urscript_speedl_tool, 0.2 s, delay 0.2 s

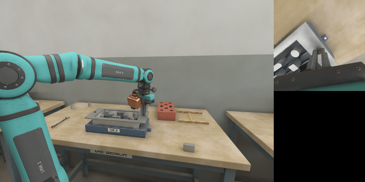R 40 302 744, 0 100 0, 82 0 -58, 12. Camera 408, 0 21 98, 100 1 0

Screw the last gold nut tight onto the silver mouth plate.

speedl(in_tool([-0.003, -0.002, 0.001, -0.02, 0.03, 0.02]), a=5)
rq_move(204)
